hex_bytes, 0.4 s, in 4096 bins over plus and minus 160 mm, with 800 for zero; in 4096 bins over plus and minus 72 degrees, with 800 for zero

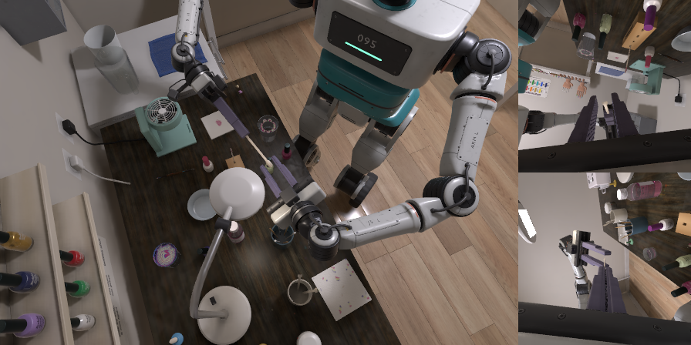R -69 731 437, 61 29 -74, 10 90 43, 1. L 0 763 353, -41 36 84, -78 34 -52, 27. Base. Camera 994, -4 91 40, 100 4 0

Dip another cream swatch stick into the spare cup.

7848BA5C374678573BFFF8C37FD70D800800800C98800800800
